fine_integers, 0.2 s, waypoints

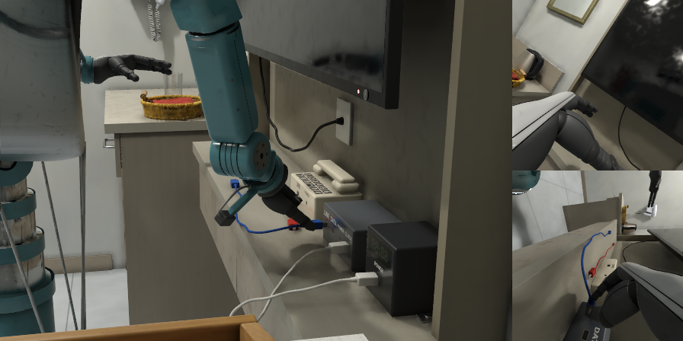R 382 -476 42, 67 -23 -70, 36 93 4, 4, tips 15 33 124, 18 58 125, 7 45 63. L 379 137 227, 47 -86 -18, -88 -45 -11, 96, tips 15 12 123, 21 -106 124, 4 -106 125. Base. Camera -257 -1345 405, 51 82 -25, 85 -53 0
38203,-47595,4177,4471,23110,-1356,362,1540,3257,12357,1776,5763,12529,670,4476,6283,37921,13695,22728,16959,-11496,15090,9600,1515,1193,12311,2122,-10562,12425,406,-10616,12531,0,0,0

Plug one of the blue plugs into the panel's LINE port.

38764,-47826,4275,4333,23160,-1410,0,2040,6558,10857,2258,2433,10740,667,4483,6282,37951,13693,22713,16961,-11495,15086,9600,1514,1192,12311,2122,-10561,12426,406,-10614,12531,-2,4,0
